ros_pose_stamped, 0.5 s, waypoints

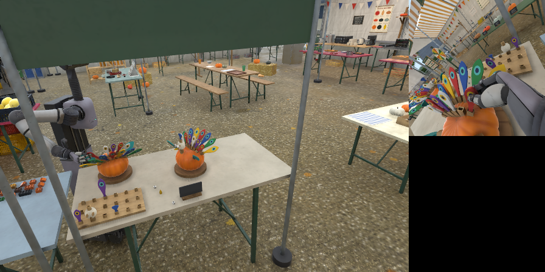R 289 -352 215, 80 59 -8, 54 -78 -30, 0, tips 12 34 105, 20 44 106, 4 46 105, -9 36 47. Base. Camera 1239 -1516 936, -16 89 -43, 99 15 -5
pose: {position: {x: 0.2892, y: -0.3518, z: 0.2155}, orientation: {x: -0.725, y: -0.119, z: -0.605, w: 0.307}}
gripper: {position: 0.0000}
thumb: {thumb_x: 0.0123, thumb_y: 0.0341, thumb_z: 0.1047}
index: {index_x: 0.0201, index_y: 0.0445, index_z: 0.1061}
middle: {middle_x: 0.0041, middle_y: 0.0465, middle_z: 0.1047}
ring: {ring_x: -0.0087, ring_y: 0.0364, ring_z: 0.0469}
base: {forward: 0.0000, left: 0.0000, turn_left: 0.000}

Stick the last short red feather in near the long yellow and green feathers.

pose: {position: {x: 0.2952, y: -0.3441, z: 0.2058}, orientation: {x: -0.725, y: -0.119, z: -0.604, w: 0.307}}
thumb: {thumb_x: 0.0190, thumb_y: 0.0680, thumb_z: 0.0847}
index: {index_x: 0.0145, index_y: 0.0238, index_z: 0.0956}
middle: {middle_x: 0.0042, middle_y: 0.0320, middle_z: 0.0962}
ring: {ring_x: -0.0087, ring_y: 0.0360, ring_z: 0.0468}
